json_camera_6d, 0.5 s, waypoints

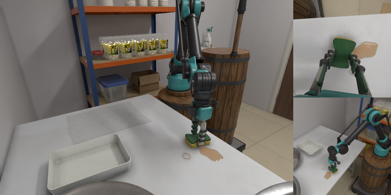R 223 173 755, 2 91 41, 24 39 -89, 44. Camera 498, -3 -92 -40
{"arm": {"position": [0.223, 0.173, 0.755], "rotation": [0.971, -0.117, 0.207, 0.237, 0.389, -0.890], "gripper": 0.044}}

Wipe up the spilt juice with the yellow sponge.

{"arm": {"position": [0.223, 0.178, 0.756], "rotation": [0.971, -0.125, 0.204, 0.237, 0.380, -0.894], "gripper": 0.042}}
